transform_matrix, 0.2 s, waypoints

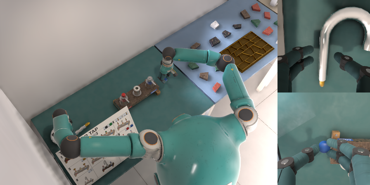R 508 -19 143, 0 -1 -100, -46 89 -1, 12, tips 0 -16 145, 12 14 146, -12 12 146. L 333 603 62, 1 0 -100, 87 49 0, 38, tips 0 28 145, 12 -27 147, -12 -27 147. Base. Camera -382 400 1545, 51 -14 -85, -26 -97 1
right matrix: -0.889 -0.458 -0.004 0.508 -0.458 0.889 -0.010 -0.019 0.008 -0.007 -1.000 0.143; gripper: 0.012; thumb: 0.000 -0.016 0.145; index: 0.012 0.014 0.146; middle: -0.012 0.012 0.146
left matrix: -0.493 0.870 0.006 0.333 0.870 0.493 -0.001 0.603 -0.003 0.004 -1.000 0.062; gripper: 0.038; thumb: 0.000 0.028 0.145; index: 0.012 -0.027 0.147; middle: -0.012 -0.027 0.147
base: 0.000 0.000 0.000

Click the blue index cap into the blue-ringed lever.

right matrix: -0.889 -0.458 0.001 0.532 -0.458 0.889 -0.008 0.030 0.003 -0.008 -1.000 0.169; gripper: 0.000; thumb: 0.000 -0.002 0.139; index: 0.012 0.003 0.142; middle: -0.012 0.002 0.142
left matrix: -0.493 0.870 0.006 0.333 0.870 0.493 -0.002 0.603 -0.004 0.004 -1.000 0.062; middle: -0.012 -0.027 0.146
